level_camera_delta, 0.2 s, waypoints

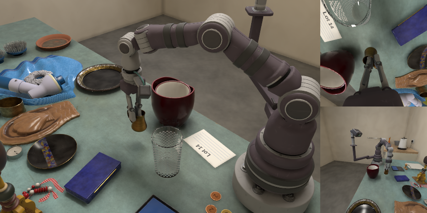R -69 441 562, 0 100 0, -79 0 -61, 4. Camera 550, -1 60 80, 100 1 0

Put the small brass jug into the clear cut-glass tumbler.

R529447466500498499496
